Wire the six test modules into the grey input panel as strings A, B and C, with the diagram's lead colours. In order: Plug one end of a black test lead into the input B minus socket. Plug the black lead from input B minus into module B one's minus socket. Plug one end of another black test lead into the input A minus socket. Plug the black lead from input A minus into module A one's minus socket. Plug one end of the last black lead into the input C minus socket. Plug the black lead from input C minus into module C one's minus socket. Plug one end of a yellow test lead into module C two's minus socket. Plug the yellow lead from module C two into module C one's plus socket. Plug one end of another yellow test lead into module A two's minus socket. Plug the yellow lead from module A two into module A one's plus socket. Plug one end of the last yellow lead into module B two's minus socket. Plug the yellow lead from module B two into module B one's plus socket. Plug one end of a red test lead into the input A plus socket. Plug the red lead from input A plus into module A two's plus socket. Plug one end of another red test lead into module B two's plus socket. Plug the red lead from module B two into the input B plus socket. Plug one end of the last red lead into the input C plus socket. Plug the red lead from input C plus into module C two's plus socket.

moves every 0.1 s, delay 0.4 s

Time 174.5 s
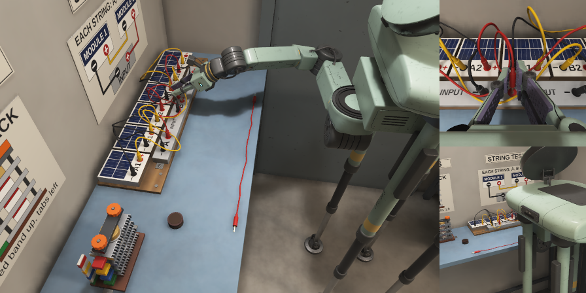C546 R458679486421560513517500599012e589663509

R505502499499500494500
R504502499499500495500
hold
hold
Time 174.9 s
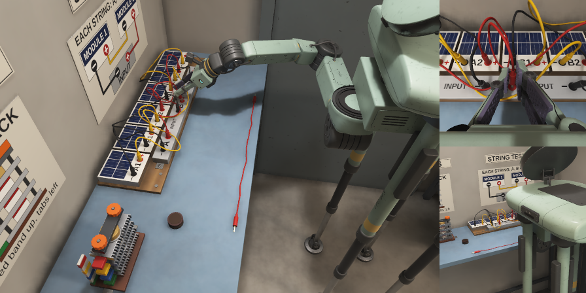C546 R460679486428568512517500599012e587657509

hold
R501506500
R501510500
R501514500
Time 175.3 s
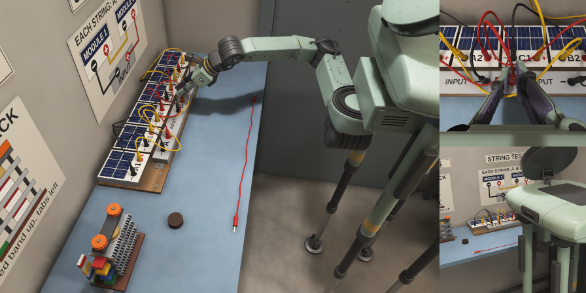C546 R461679485431571512517500599011e587656508

R500515500
R500516500
R500517500
R500517500
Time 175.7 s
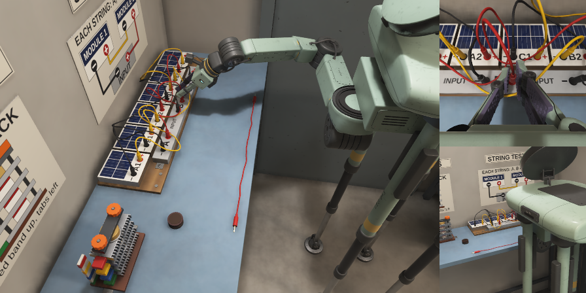C546 R461680485430571512517500599011e587657508

R500512500
R500509501
R500504500
R500502500
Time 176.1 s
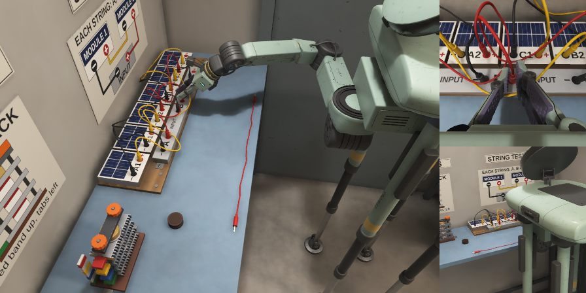C546 R462682485430570512517500599011e587658509

R500500500
R500499500
hold
hold
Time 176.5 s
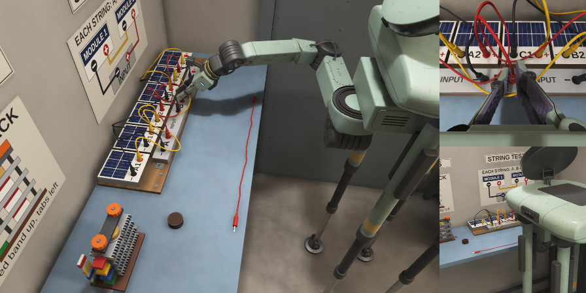C546 R462682485430571512517500599011e587658509

R500499500500500500510
R500499500500500500509
hold
hold
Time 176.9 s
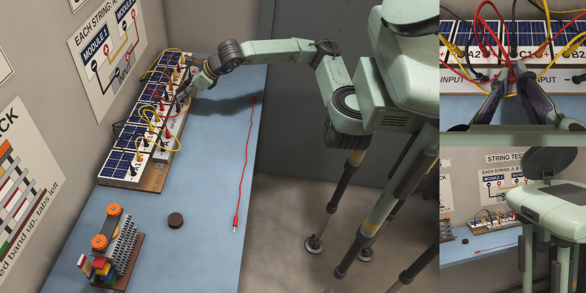C546 R462682485431572512517500599011e587658509

R503493500500499499500
R508479499500498498500
R516463498499495496500
R525452498499491494500
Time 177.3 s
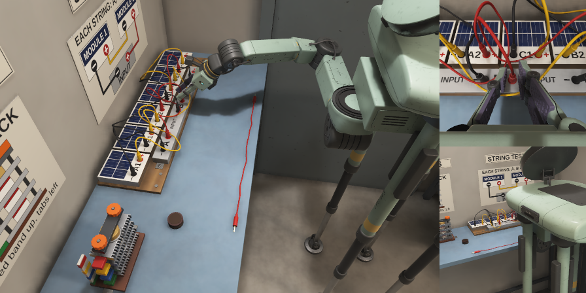C546 R462682485431572512517500599020e587657509

R536451500499485491500
R546457502500478487500
R552469504501473485500
R554481505502470484500
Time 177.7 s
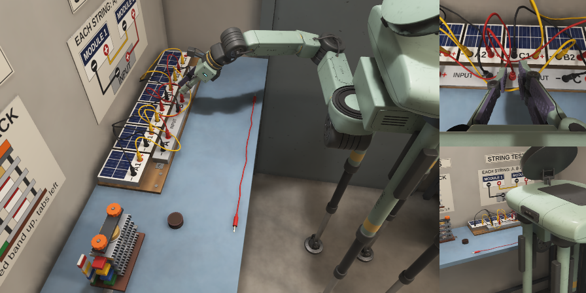C546 R466672485434574508512500599020e588653508

R553493507503470485500
R552500508505469485500
R551507510507469485500e517486494
R550511510508469486500e524473489
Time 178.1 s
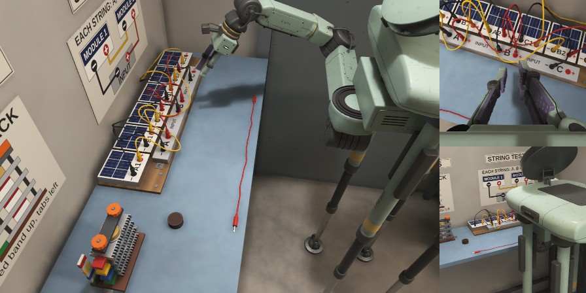C546 R485656486448585491481499598020e595646507

R546516509509469487500e527469486
R542521508510469489500e524475486
R536529507511470491500e521486489
R530535506511470492500e517499494
